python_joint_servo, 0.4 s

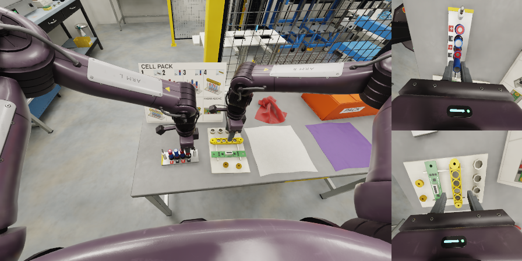R joints 105 38 -119 97 -69 9 62, 501 -196 92, 0 0 -100, 100 -7 0, 51. L joints 113 4 -126 97 -53 19 92, 446 -5 88, -1 0 -100, 100 0 -1, 17. Torso joints 770. Base. Head -6 53. Camera 131 -9 623, 60 -6 -80, -10 -100 0
right.servo_j([1.834, 0.656, -2.083, 1.690, -1.196, 0.159, 1.087])
right.gripper.move(0.051)
left.servo_j([1.968, 0.064, -2.207, 1.690, -0.921, 0.327, 1.609])
left.gripper.move(0.017)
torso.move(0.770)
base.move(0.000, 0.000, 0.000)
head.move(-0.099, 0.919)

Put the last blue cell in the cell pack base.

right.servo_j([1.805, 0.649, -2.091, 1.674, -1.174, 0.141, 1.080])
left.servo_j([1.957, 0.057, -2.209, 1.680, -0.919, 0.322, 1.608])
left.gripper.move(0.000)
